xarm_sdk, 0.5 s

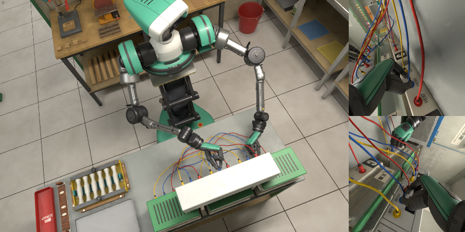R 670 16 242, 92 -3 -40, 0 100 -7, 0, tips 18 36 124, 17 54 125, 6 45 64, -10 41 58, -21 41 53. L 649 260 51, 91 2 -40, 0 100 6, 0, tips 16 -36 124, 16 -53 125, 7 -45 64, -10 -42 57, -22 -41 52. Base. Camera 927 -149 1370, -46 4 -88, 33 94 -12
right.set_servo_cartesian([670.0, 16.1, 242.1, -170.0, 65.9, -170.8])
right.set_gripper_position(0)
right.move_thumb(17.6, 36.4, 124.2)
right.move_index(16.9, 54.0, 125.5)
right.move_middle(6.5, 44.5, 64.4)
right.move_ring(-10.2, 41.2, 57.9)
right.move_little(-21.4, 40.6, 52.7)
left.set_servo_cartesian([649.4, 260.1, 51.1, 172.2, 65.9, 173.0])
left.set_gripper_position(0)
left.move_thumb(16.5, -36.2, 124.4)
left.move_index(16.4, -53.3, 125.5)
left.move_middle(6.6, -44.9, 64.4)
left.move_ring(-9.8, -41.7, 57.3)
left.move_little(-21.9, -41.5, 51.9)
base.move(0.0, 0.0, 0.0)

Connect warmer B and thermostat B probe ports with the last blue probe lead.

right.set_servo_cartesian([667.0, 12.5, 239.7, -169.9, 66.0, -171.0])
right.set_gripper_position(2)
right.move_thumb(16.5, 41.1, 123.1)
right.move_index(17.5, 48.9, 123.8)
right.move_middle(6.5, 44.5, 66.7)
right.move_ring(-10.2, 41.4, 59.9)
right.move_little(-20.6, 40.1, 53.0)
left.set_servo_cartesian([646.2, 261.9, 50.5, 172.1, 66.1, 173.2])
left.move_thumb(15.2, -43.9, 121.8)
left.move_index(17.1, -46.6, 122.6)
left.move_middle(6.6, -43.9, 67.4)
left.move_ring(-9.8, -41.7, 59.3)
left.move_little(-20.9, -40.5, 53.9)
base.move(0.9, 0.0, 0.0)
